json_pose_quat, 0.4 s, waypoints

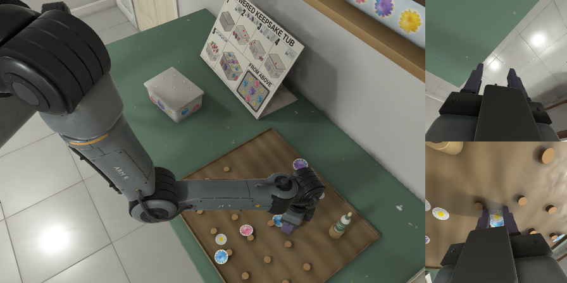R 243 -602 18, -6 1 -100, -100 7 6, 31. L 448 223 155, 1 0 -100, -100 4 -1, 56. Base. Camera -177 -557 923, 54 24 -81, 39 -92 -1
{"right": {"position": [0.243, -0.602, 0.018], "rotation": [0.019, 0.682, -0.730, -0.021], "gripper": 0.031}, "left": {"position": [0.448, 0.223, 0.155], "rotation": [0.003, -0.694, 0.720, -0.002], "gripper": 0.056}, "base": [0.000, 0.000, 0.000]}

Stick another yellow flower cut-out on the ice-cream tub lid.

{"right": {"position": [0.245, -0.598, 0.036], "rotation": [0.021, 0.683, -0.730, -0.026], "gripper": 0.028}}
